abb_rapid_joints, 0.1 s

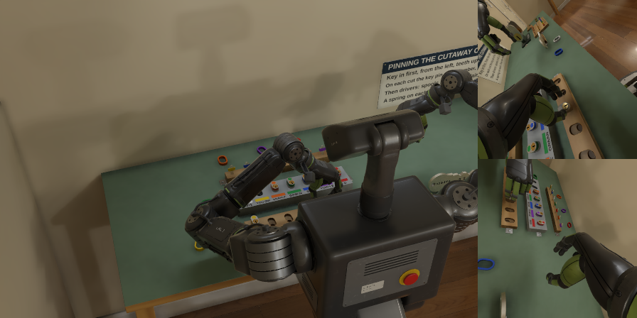R joints 115 78 -105 100 117 -67 -35, 448 -345 954, 0 0 -100, 58 81 0, 50, tips 15 14 124, 24 79 125, 6 79 125, -10 40 66, -22 39 59. L joints 59 17 -56 111 74 -84 -10, 366 -56 867, 0 0 -100, 0 100 0, 30, tips 15 -24 124, 23 -69 126, 6 -69 125, -10 -40 66, -22 -39 60. Torso joints 317. Base. Camera -745 488 1998, 75 -20 -63, -29 -96 -4
T_ROB_R: MoveAbsJ [115.0,77.6,-105.2,99.7,117.0,-67.2,-35.3], vmax, fine, tool0;
T_ROB_R: g_MoveTo 49.9;
T_ROB_R: Set_thumb [15.1,14.4,124.1];
T_ROB_R: Set_index [23.7,79.3,125.4];
T_ROB_R: Set_middle [6.3,79.4,125.4];
T_ROB_R: Set_ring [-9.9,40.4,66.1];
T_ROB_R: Set_little [-21.7,39.3,59.3];
T_ROB_L: MoveAbsJ [58.8,17.5,-56.3,110.7,74.2,-83.5,-10.5], vmax, fine, tool0;
T_ROB_L: g_MoveTo 29.6;
T_ROB_L: Set_thumb [15.1,-24.4,124.3];
T_ROB_L: Set_index [23.4,-69.1,125.7];
T_ROB_L: Set_middle [6.0,-68.9,125.3];
T_ROB_L: Set_ring [-9.7,-40.1,65.8];
T_ROB_L: Set_little [-21.5,-39.1,60.0];
Set_torso [316.6];
Set_base [0.0,0.0,0.0];

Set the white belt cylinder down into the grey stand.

T_ROB_R: g_MoveTo 50.5;
T_ROB_R: Set_thumb [15.3,14.2,124.5];
T_ROB_R: Set_index [23.6,79.3,125.4];
T_ROB_R: Set_ring [-9.9,40.5,65.6];
T_ROB_R: Set_little [-21.6,39.3,59.3];
T_ROB_L: MoveAbsJ [57.7,18.3,-57.0,110.3,73.8,-83.0,-12.5], vmax, fine, tool0;
T_ROB_L: Set_thumb [14.7,-24.7,124.6];
T_ROB_L: Set_index [23.4,-69.3,125.7];
T_ROB_L: Set_middle [6.0,-69.1,125.4];
T_ROB_L: Set_ring [-9.8,-40.1,65.6];
T_ROB_L: Set_little [-20.7,-38.9,59.5];
Set_base [0.1,0.0,0.0];
